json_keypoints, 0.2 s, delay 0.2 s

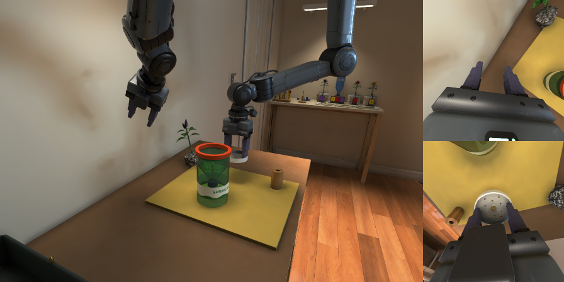R 298 -117 126, 1 0 -100, 95 -30 1, 57. L 548 77 281, 49 -38 -79, -87 -23 -43, 48. Base. Camera 176 670 443, 25 -91 -33, -96 -27 2
{"right": {"points": [297.0, -117.1, 245.9, 261.0, -105.2, 125.7, 334.7, -128.5, 126.1]}, "left": {"points": [489.6, 122.4, 375.3, 518.5, 69.3, 266.2, 577.6, 84.6, 295.5]}, "base": [0.0, 0.0, 0.000]}

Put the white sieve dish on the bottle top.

{"right": {"points": [309.3, -94.6, 332.1, 268.2, -85.4, 212.1, 350.5, -103.7, 212.1]}, "left": {"points": [489.7, 122.2, 375.2, 518.7, 69.1, 266.2, 577.8, 84.4, 295.4]}}
